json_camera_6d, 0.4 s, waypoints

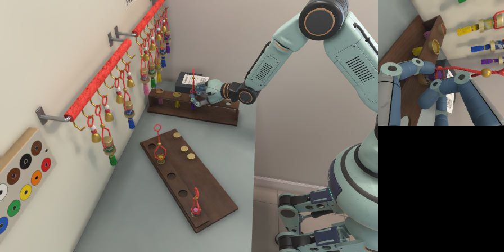R 14 -144 1118, -81 -7 58, 20 -97 16, 27, tips 0 -19 136, -18 -11 95, -21 14 149. Base. Camera 1564, 0 -72 -69
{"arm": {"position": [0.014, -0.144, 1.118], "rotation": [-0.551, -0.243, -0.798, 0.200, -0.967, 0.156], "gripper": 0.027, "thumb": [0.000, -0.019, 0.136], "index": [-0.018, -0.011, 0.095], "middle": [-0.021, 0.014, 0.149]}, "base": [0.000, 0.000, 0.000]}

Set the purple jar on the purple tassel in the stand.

{"arm": {"position": [0.015, -0.144, 1.118], "rotation": [-0.552, -0.243, -0.798, 0.200, -0.967, 0.157], "gripper": 0.034, "thumb": [0.000, -0.025, 0.137], "index": [-0.018, -0.011, 0.095], "middle": [-0.026, 0.013, 0.148]}, "base": [0.000, 0.000, 0.000]}
